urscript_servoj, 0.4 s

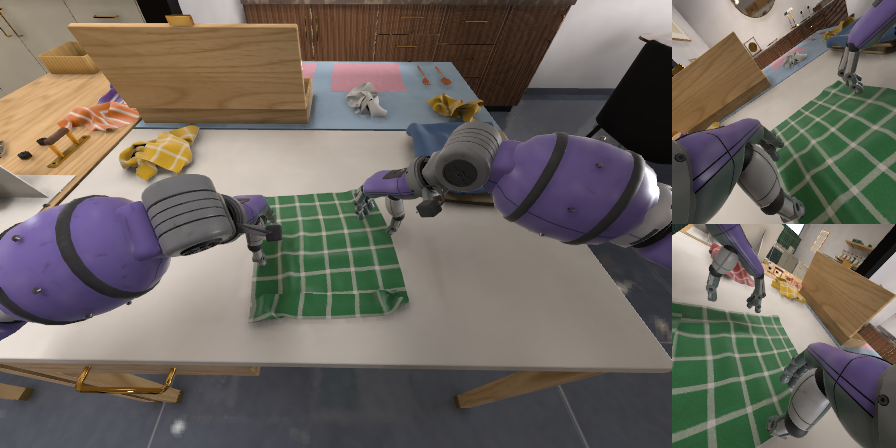R joints 95 47 -75 108 67 -55 11, 523 -82 849, 0 1 -100, 65 76 1, 50, tips 15 15 124, 21 79 125, 4 80 125, -12 80 121. L joints 76 49 -59 131 30 -89 68, 470 133 853, 2 -3 -100, -100 -2 -2, 74, tips 15 -6 125, 21 -104 125, 4 -85 125, -13 -86 122. Torso joints 373. Base. Head 0 50. Camera 180 0 1248, 64 0 -77, 0 -100 0
servoj([1.6657, 0.8245, -1.3044, 1.8778, 1.1706, -0.9519, 0.1858]) # right
rq_move(122) # right
set_thumb([0.015, 0.015, 0.124]) # right
set_index([0.021, 0.079, 0.125]) # right
set_middle([0.004, 0.080, 0.125]) # right
set_ring([-0.012, 0.080, 0.121]) # right
servoj([1.3183, 0.8529, -1.0217, 2.2900, 0.5213, -1.5541, 1.1946]) # left
rq_move(58) # left
set_thumb([0.015, -0.006, 0.125]) # left
set_index([0.021, -0.104, 0.125]) # left
set_middle([0.004, -0.085, 0.125]) # left
set_ring([-0.013, -0.086, 0.122]) # left
set_torso([0.373])
set_base([0.000, 0.000, 0.0000])
set_head([-0.0015, 0.8721])

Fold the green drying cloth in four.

servoj([1.6047, 0.8473, -1.2758, 2.0527, 0.8732, -1.0827, 0.6719]) # right
rq_move(111) # right
set_thumb([0.015, 0.012, 0.124]) # right
set_index([0.021, 0.081, 0.125]) # right
set_middle([0.004, 0.082, 0.125]) # right
set_ring([-0.012, 0.082, 0.121]) # right
servoj([1.3112, 0.8042, -1.0412, 2.2828, 0.4754, -1.6003, 1.2336]) # left
rq_move(74) # left
set_thumb([0.015, -0.010, 0.125]) # left
set_index([0.021, -0.103, 0.125]) # left
set_middle([0.004, -0.082, 0.125]) # left
set_ring([-0.013, -0.083, 0.122]) # left
set_head([0.0004, 0.8694])
